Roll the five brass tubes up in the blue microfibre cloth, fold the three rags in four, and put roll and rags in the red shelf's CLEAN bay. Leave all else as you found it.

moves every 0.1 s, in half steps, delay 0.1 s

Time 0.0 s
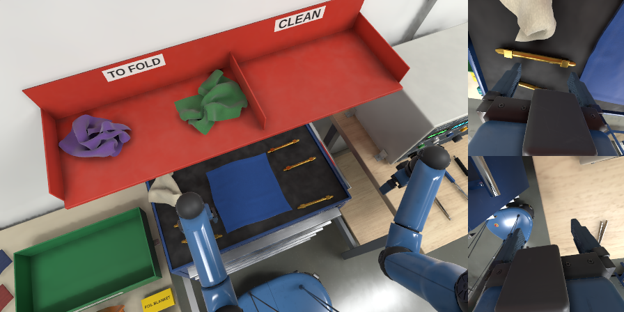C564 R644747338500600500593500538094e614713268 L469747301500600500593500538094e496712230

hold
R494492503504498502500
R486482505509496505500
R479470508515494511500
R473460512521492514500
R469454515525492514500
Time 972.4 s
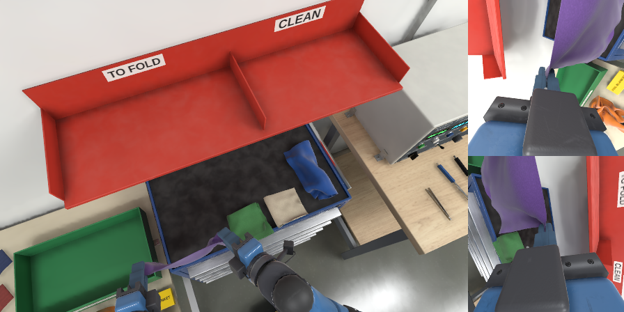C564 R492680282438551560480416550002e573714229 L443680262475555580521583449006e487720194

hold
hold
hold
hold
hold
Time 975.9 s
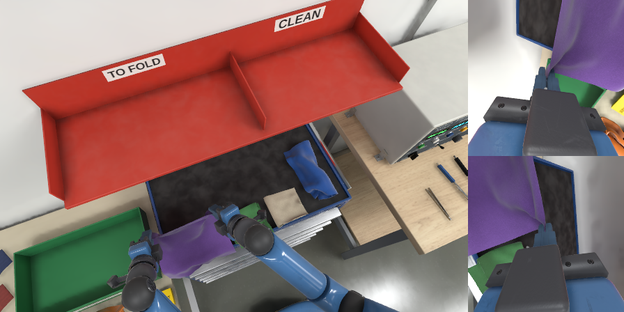C564 R481721309442564551474427563002e577714238 L432722289478568571525574437006e493721197

R500500502
hold
hold
hold
hold
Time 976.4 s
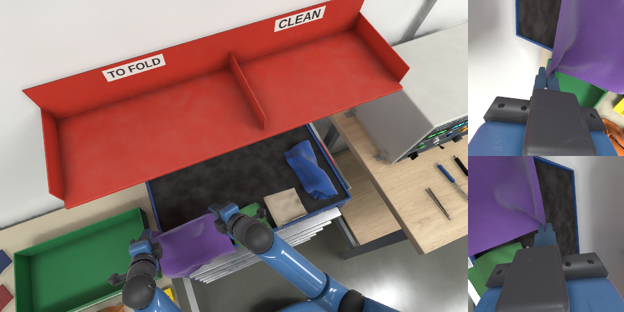C564 R481722310442564551475427563002e577714239 L432722290479568570525574437006e493721198

hold
hold
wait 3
R498502502 L498500502
R497502506 L497502506
R495504510 L497504510
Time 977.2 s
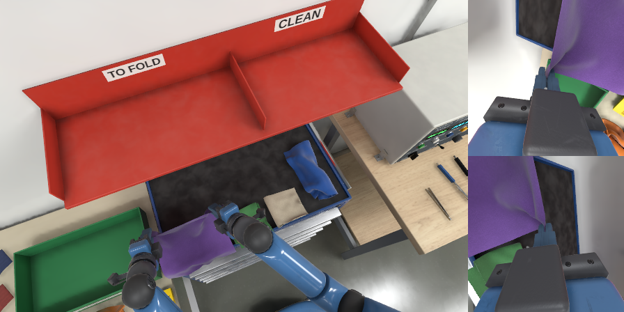C564 R481722310442564551475427563002e577714239 L432722290478568570526574437006e493721198

R495506512 L495504512500500498500
R495506512 L495504512
R495506512 L495506512
R497504510498498498500 L495504510
R499502508 L497502508
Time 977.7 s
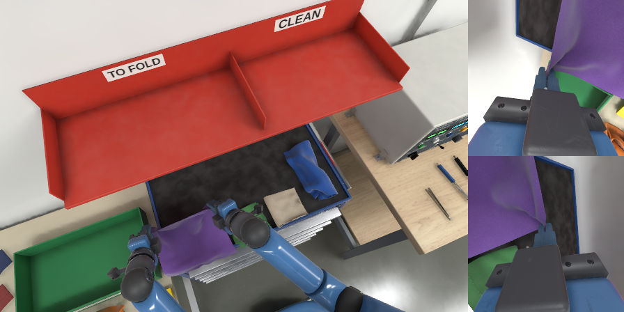C564 R479724314442564551474427563002e576712241 L430724294479568570526573437006e492720200

R500500504500500500500
hold
hold
R500500500
hold
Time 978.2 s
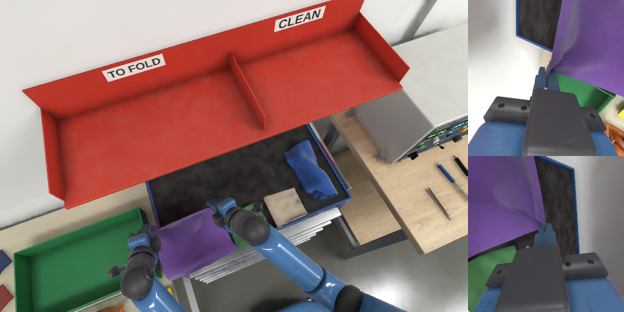C564 R479724315442564550474427563002e575712242 L430724294479568570526573437006e491719200

hold
hold
hold
hold
hold
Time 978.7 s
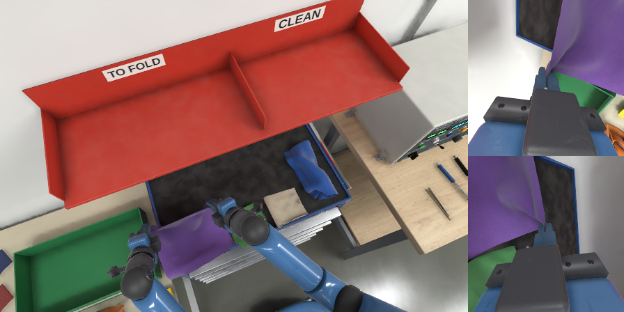C564 R479724315442564550474427563002e575712242 L430724294479568570526573437006e491719200

hold
hold
hold
hold
hold
